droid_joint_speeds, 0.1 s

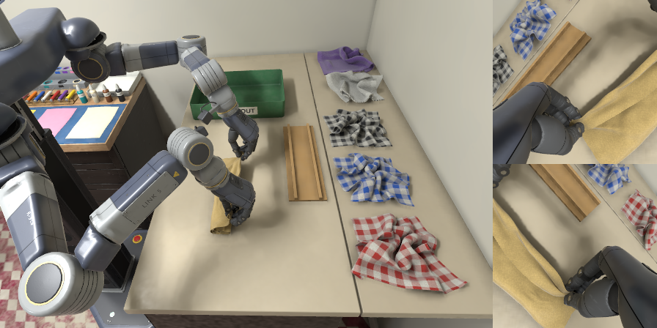R joints 46 76 -73 95 65 -89 31, 510 -193 50, -25 -5 -97, 95 20 -26, 0, tips 15 40 125, 22 52 126, 5 53 126, -13 47 122, -27 49 110. L joints 17 85 -79 84 65 -87 53, 516 9 55, -25 6 -97, -95 20 25, 0, tips 19 -49 121, 21 -61 127, 5 -47 121, -12 -49 122, -28 -52 109. Torso joints 566. Base. Camera 602 -637 641, -7 71 -70, 100 4 -7

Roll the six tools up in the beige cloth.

[-0.08, 0.01, -0.02, -0.13, -0.01, 0.00, -0.05, 1.00, 0.000, 0.000, 0.000, 0.000, 0.000, 0.000, 0.000, 0.000, 0.000, 0.000, 0.000, 0.000, 0.000, 0.000, 0.000, -0.02, -0.04, -0.02, -0.07, -0.04, 0.05, -0.04, 1.00, 0.000, 0.000, 0.000, 0.000, 0.000, 0.000, 0.000, 0.000, 0.000, 0.000, 0.000, 0.000, 0.000, 0.000, 0.000, 0.000, 0.000, 0.000, 0.00]
